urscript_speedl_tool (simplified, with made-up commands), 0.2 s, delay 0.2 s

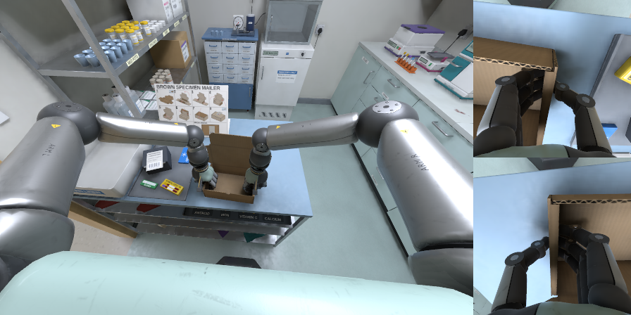R 84 670 347, 0 100 -1, -100 0 9, 3, tips 0 -9 144, 23 14 142, 0 12 147, -23 10 147. L -146 679 367, -1 100 0, -100 -1 8, 4, tips 0 2 142, 23 -17 145, 0 -19 145, -23 -21 145. Base. Head 5 52. Camera 1547, 0 79 62, 100 0 0

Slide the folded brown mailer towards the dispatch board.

right: speedl(in_tool([0.000, 0.000, 0.000, 0.00, 0.00, 0.00]), a=5)
right: rq_move(255)
right: set_thumb([0.000, 0.000, 0.000])
right: set_index([0.000, 0.000, 0.000])
right: set_middle([0.000, 0.000, 0.000])
right: set_ring([0.000, 0.000, 0.000])
left: speedl(in_tool([0.000, 0.000, 0.000, 0.00, 0.00, 0.00]), a=5)
left: rq_move(255)
left: set_thumb([0.000, 0.000, 0.000])
left: set_index([0.000, 0.000, 0.000])
left: set_middle([0.000, 0.000, 0.000])
left: set_ring([0.000, 0.000, 0.000])
set_base([0.000, 0.046, 0.00])
set_head([0.00, 0.00])
